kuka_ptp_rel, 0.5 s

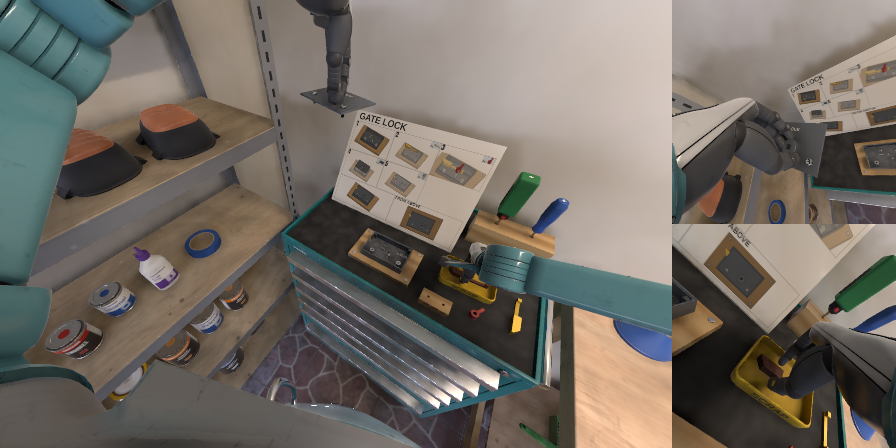R joints 76 44 -102 107 28 -73 99, 498 -218 25, 5 -2 -100, 95 -30 6, 13, tips 15 27 125, 16 67 125, 7 43 69. L joints 117 28 -78 93 77 -102 71, 497 126 424, 0 0 -100, -98 -18 0, 18, tips 15 -29 124, 25 -62 125, 6 -61 125. Torso joints 445. Base. Camera 108 21 542, 66 18 -73, 26 -97 0

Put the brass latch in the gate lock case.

R: PTP_REL {A1 4.40, A2 7.79, A3 1.06, A4 7.04, A5 4.04, A6 5.42, A7 -11.58}
R: GRIP(13.9)
R: SET_middle({middle_x 0.3, middle_y -0.3, middle_z 0.9})
L: PTP_REL {A1 0.02, A2 -0.06, A3 -0.01, A4 -0.02, A5 0.00, A6 -0.02, A7 0.03}
L: GRIP(3.0)
